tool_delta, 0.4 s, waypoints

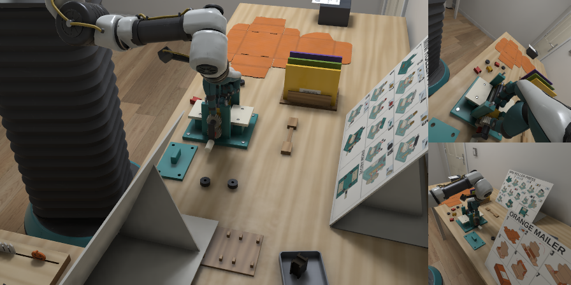R -3 614 946, -1 100 2, 27 -2 96, 30, tips 15 24 124, 23 69 126, 6 69 125, -10 41 61, -22 40 56. Base. Camera 720, -1 61 79, 100 1 0

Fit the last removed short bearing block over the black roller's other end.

R500500496500500500501t500500500i500500500m500500500r500501504l501500503 B500501500
